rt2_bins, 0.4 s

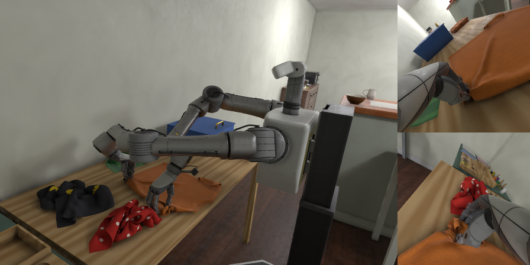R 424 323 798, 0 0 -100, 30 95 0, 35, tips 14 25 134, 25 76 136, 6 77 135, -11 77 131. L 708 224 798, 0 -3 -100, 16 99 -3, 0, tips 17 -43 135, 26 -56 136, 3 -54 135, -12 -51 132. Base. Camera -142 1065 1426, 47 -83 -31, -86 -51 7

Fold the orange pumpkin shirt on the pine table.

0 129 128 126 128 128 128 194 129 132 128 128 123 128 128 124 128 128 124 128 128 128 128 128 128 128 255 128 128 128 128 128 128 128 128 128 128 128 128 128 128 128
